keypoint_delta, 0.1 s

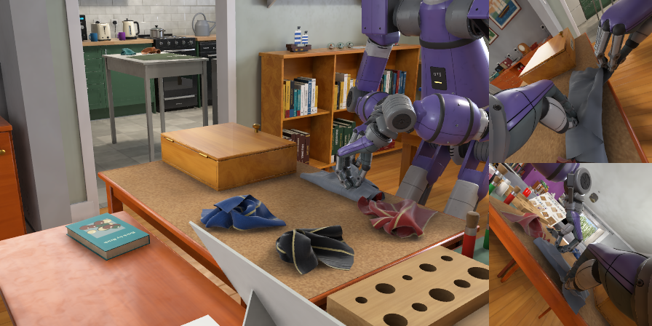R 317 414 1314, -41 87 -27, -48 -46 -75, 0, tips 13 41 125, 19 52 126, 2 51 125, -13 47 122. L 275 421 1173, 0 100 0, 81 0 -58, 0, tips 15 -39 124, 21 -54 125, 4 -54 125, -12 -49 122. Base. Camera 1239, 0 30 95, 100 1 0

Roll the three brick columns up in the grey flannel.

R500500500t505529487i501481492m502491496r500500500 L510499504507500498499500503t500501500i500500499m500500500r500500500 B500500500
